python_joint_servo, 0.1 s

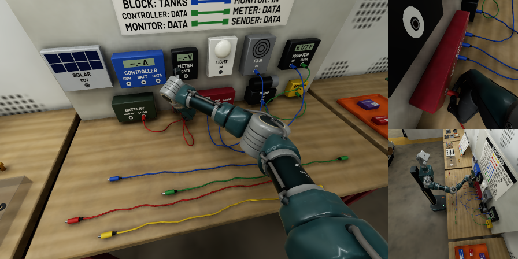R joints 73 18 -72 63 42 -87 149, 736 -84 24, 50 34 -80, -2 -91 -41, 1, tips 16 35 106, 18 57 108, 7 45 62, -10 44 56, -22 42 51. Torso joints 657. Base. Head -12 45. Camera 132 -20 521, 69 -15 -71, -21 -98 0
arm.servo_j([1.271, 0.311, -1.262, 1.101, 0.735, -1.519, 2.596])
arm.gripper.move(0.001)
arm.move_thumb(0.016, 0.035, 0.106)
arm.move_index(0.018, 0.057, 0.108)
arm.move_middle(0.007, 0.045, 0.062)
arm.move_ring(-0.010, 0.044, 0.056)
arm.move_little(-0.022, 0.042, 0.051)
torso.move(0.657)
base.move(0.000, 0.000, 0.000)
head.move(-0.210, 0.784)

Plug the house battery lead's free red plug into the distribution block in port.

arm.servo_j([1.281, 0.292, -1.259, 1.058, 0.733, -1.502, 2.577])
arm.gripper.move(0.000)
arm.move_thumb(0.020, 0.055, 0.094)
arm.move_index(0.023, 0.037, 0.094)
arm.move_ring(-0.010, 0.043, 0.057)
